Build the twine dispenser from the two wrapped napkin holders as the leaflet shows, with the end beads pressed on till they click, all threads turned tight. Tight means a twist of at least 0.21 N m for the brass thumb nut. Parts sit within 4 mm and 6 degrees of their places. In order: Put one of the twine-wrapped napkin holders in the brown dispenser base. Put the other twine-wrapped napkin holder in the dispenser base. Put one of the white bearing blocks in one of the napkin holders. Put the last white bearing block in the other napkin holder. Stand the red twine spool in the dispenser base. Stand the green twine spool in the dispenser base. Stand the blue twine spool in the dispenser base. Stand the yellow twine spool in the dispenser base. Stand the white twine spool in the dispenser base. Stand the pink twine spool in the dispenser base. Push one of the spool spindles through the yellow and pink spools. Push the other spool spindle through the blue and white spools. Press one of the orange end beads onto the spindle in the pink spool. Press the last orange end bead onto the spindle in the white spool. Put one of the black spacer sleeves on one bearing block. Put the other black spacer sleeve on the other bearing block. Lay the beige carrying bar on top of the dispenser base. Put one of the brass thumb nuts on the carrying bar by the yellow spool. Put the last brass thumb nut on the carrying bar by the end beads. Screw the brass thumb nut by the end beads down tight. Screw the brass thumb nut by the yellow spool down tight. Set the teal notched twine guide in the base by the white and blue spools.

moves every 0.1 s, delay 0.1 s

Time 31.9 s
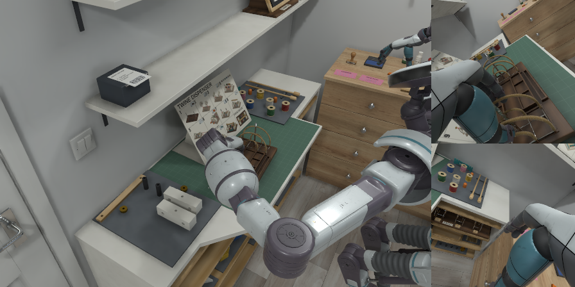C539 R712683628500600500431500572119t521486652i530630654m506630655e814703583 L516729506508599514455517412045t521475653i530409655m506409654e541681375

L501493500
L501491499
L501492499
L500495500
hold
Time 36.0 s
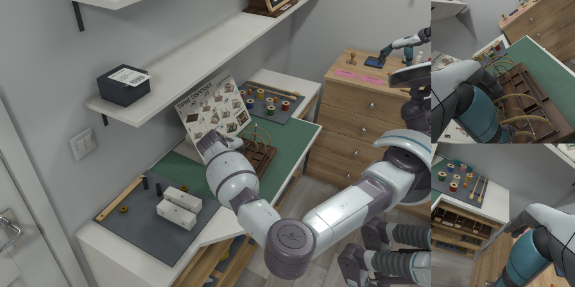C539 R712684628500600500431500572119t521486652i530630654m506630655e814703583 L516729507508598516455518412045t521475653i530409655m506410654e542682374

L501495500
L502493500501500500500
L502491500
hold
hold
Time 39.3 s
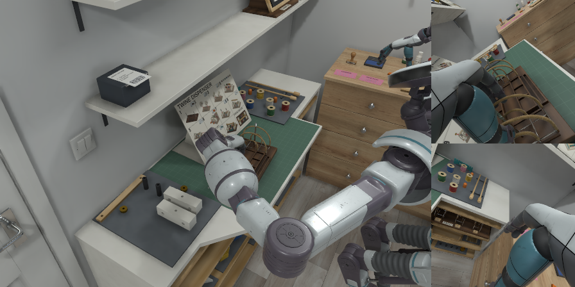C539 R712683628500600500431500572119t521486652i530630654m506630655e814703583 L517727507510598517452519414047t521476653i530409655m506409654e541682375

L496500501
L496500502501500499500
L497500502501500499500
L498501501
L499503500501500500500
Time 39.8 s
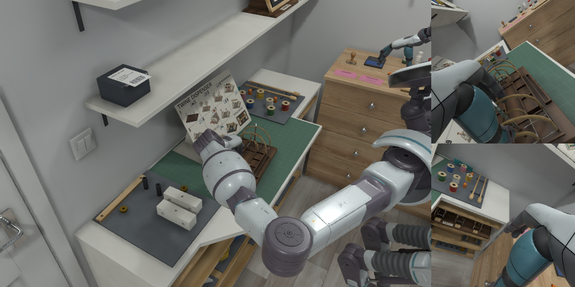C539 R712683628500600500431500572119t521486652i530630654m506630655e814703583 L515728508512597519453522415047t521476653i530409655m506409654e540682376

L500505500
L500506500
L500505500
hold
hold
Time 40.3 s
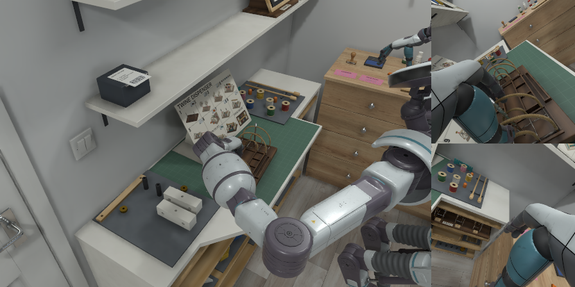C539 R712683628500600500431500572119t521486652i530630654m506630655e814703583 L515730508511597520452523415046t521476653i530409655m506409654e541682376

hold
Lt500503500i500497500m500497500
Lt500508500i500491500m500491500
Lt500512500i500488500m500487500
Li500490500
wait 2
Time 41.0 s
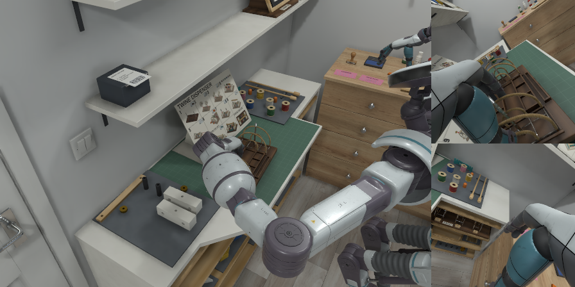C539 R712684628500600500431500572119t521486652i530630654m506630655e814703583 L515730508511597520452523415069t521487653i530398655m506397654e540682376

hold
L500498500
L500484500
L500469500
L499460496500499500500
L496463493499497499500
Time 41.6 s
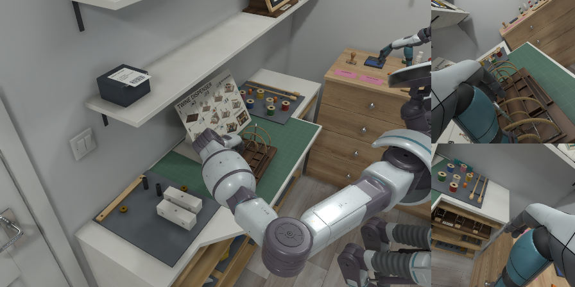C539 R712683628500600500431500572119t521486652i530630654m506630655e814703583 L515724508512597520453523415072t521488653i530396655m506396654e540682376

L486474491499493498500
L477486490499489496500
L475491481499489496500
L480491473499492497500
L489493479500495499500
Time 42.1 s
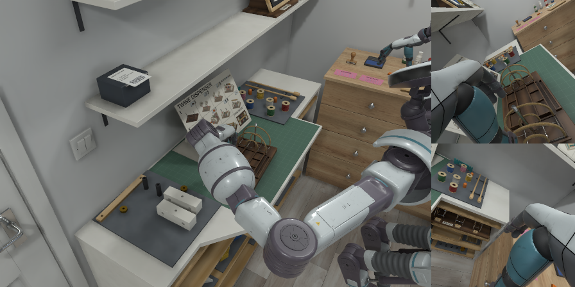C539 R712684628500600500431500572119t521486652i530630654m506630655e814703583 L508712503513597520465523409072t521488653i530396655m506396654e542681374

L496497491500498500500
hold
hold
hold
Lt500502500i500497499m500499500
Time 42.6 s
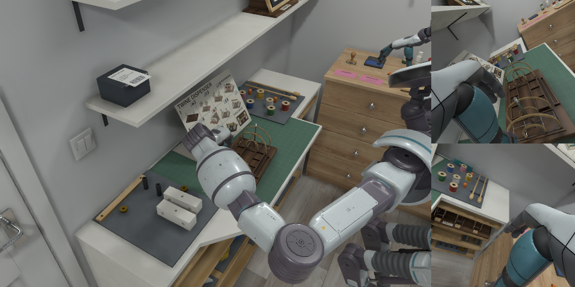C539 R712684628500600500431500572119t521486652i530630654m506630655e814703583 L505711498513597520469523408072t521488653i530396655m506396654e545681370

Lt500515500i500482496m500490498
Lt499534495i500467490m500477495
L500500500t499545484i500459483m500458486
Lt501537481i500466482m500461483
Lt500521484i500479487
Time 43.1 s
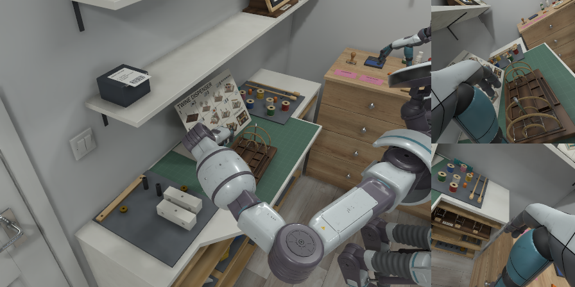C539 R712684628500600500431500572119t521486652i530630654m506630655e814703583 L505711498513597520469523408119t520522648i530362645m506370648e545681370

Lt501509490i500490492m500487491
Lm500492494
Li500499499
hold
L495503495499496499500t500496503i500503504m500504505
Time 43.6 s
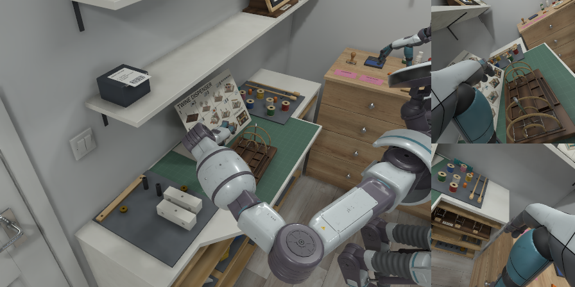C539 R712683628500600500431500572119t521486652i530630654m506630655e814703583 L505710498513597520469523408119t522544630i530340630m506340632e545681370

L486507487499489497500t500495504i500505505m500505505
L479511480498484495500t500495504i500506505m500505505
L476512477499482495500t500497503i500502501m500501500
L477513478498481495500t500498501i500502501m500501501
L477513478498481495500m500501501
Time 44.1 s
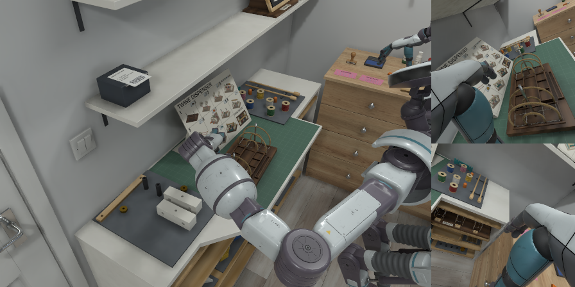C539 R712683628500600500431500572119t521486652i530630654m506630655e814703583 L498714491515597520488522403119t522539634i530346636m506345637e548681366

Re500501500 L477512479498481495500i500499500m501500500e512504487
L476512478498481495500t500498502i500501501m500501500
L477512478499482495500t500495503i500503501m500502500
L477513477498482495500t500500501i500501501m500501501
L477512478498482495500t499500500m500499500
